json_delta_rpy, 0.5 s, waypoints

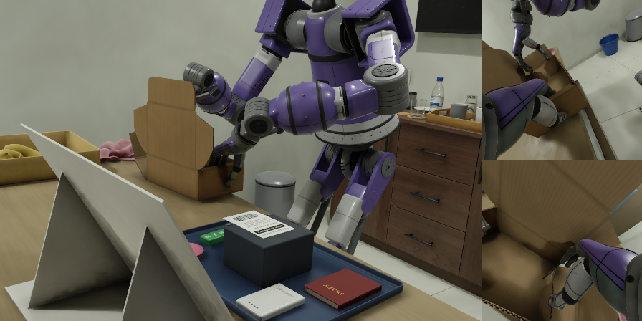R 516 -103 87, -2 0 -100, 99 11 -2, 69, tips 14 5 124, 21 90 125, 4 89 125, -12 90 121. L 467 120 37, 0 -4 -100, -14 99 -4, 3, tips 16 -50 121, 20 -68 124, 4 -69 123, -13 -69 120. Base. Camera 1156 1148 417, -56 -79 -25, -82 57 4

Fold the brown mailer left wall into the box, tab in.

{"right": {"position": {"x": -1.1, "y": 0.1, "z": -3.8}, "rotation": {"roll": 0.0, "pitch": 0.6, "yaw": 0.1}, "grip": 0.71, "thumb": {"thumb_x": 0.5, "thumb_y": -0.1, "thumb_z": 0.1}, "index": {"index_x": 0.4, "index_y": -1.8, "index_z": 0.9}, "middle": {"middle_x": 0.0, "middle_y": -0.2, "middle_z": 0.0}, "ring": {"ring_x": 0.0, "ring_y": -0.2, "ring_z": 0.0}}, "left": {"position": {"x": 0.8, "y": 0.4, "z": -1.9}, "rotation": {"roll": 6.0, "pitch": 0.8, "yaw": 0.2}, "grip": 0.00, "thumb": {"thumb_x": 2.8, "thumb_y": -27.5, "thumb_z": -15.5}, "index": {"index_x": 0.0, "index_y": 19.4, "index_z": -6.6}, "middle": {"middle_x": 0.0, "middle_y": 9.0, "middle_z": -3.0}, "ring": {"ring_x": 0.8, "ring_y": 3.6, "ring_z": -0.3}}, "base": {"forward": -0.1, "left": 0.0, "turn_left": 0.0}}
